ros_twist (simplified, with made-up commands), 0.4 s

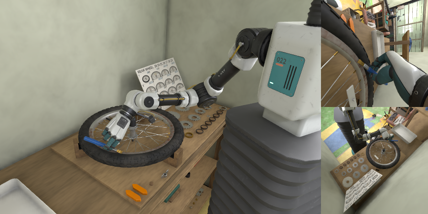R 493 -371 914, 52 -28 -81, 47 88 0, 8, tips 16 33 124, 24 56 126, 6 57 125, -10 43 56, -22 42 51. Base. Camera 645 387 1477, -40 -80 -45, -90 43 4

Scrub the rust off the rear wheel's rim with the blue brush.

twist: {linear: {x: 0.079, y: -0.123, z: 0.000}, angular: {x: 0.01, y: 0.00, z: -0.72}}
gripper: {position: 0.000}
thumb: {thumb_x: 0.000, thumb_y: 0.000, thumb_z: 0.000}
index: {index_x: 0.000, index_y: 0.000, index_z: 0.000}
middle: {middle_x: 0.000, middle_y: 0.000, middle_z: 0.000}
ring: {ring_x: 0.000, ring_y: 0.000, ring_z: 0.000}
little: {little_x: 0.000, little_y: 0.000, little_z: 0.000}
cmd_vel: {linear: {x: 0.000, y: 0.000}, angular: {z: 0.000}}
